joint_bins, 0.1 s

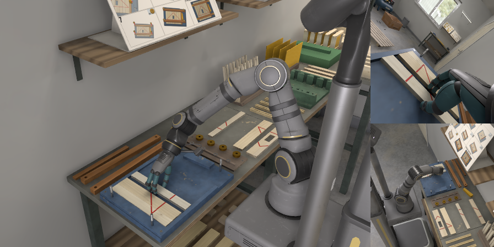R joints 24 25 45 117 48 40 -110, 388 244 36, 0 19 -98, 0 98 19, 31, tips 12 17 105, 18 60 106, 3 61 105. Torso joints 418. Base. Camera -238 831 807, 56 -64 -53, -76 -66 -1

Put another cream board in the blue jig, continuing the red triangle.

125 129 128 127 128 127 130 99 127 128 128 128 128 128 128 128 128 128 128 128 128
